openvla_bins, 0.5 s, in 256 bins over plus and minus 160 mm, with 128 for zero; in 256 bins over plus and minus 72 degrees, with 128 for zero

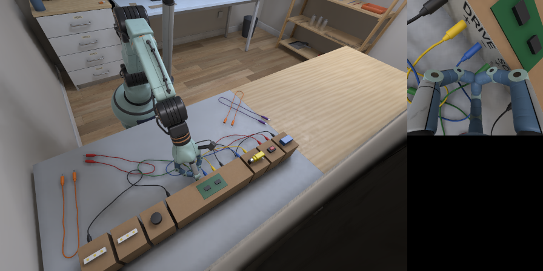R -33 140 654, 23 83 51, -56 54 -62, 2, tips 0 -9 133, 8 4 129, -7 6 133. Base. Camera 636, 6 -63 -78

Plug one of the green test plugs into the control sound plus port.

128 129 128 128 129 128 0 128 131 126 124 125 126 132 126 125 128 128 128
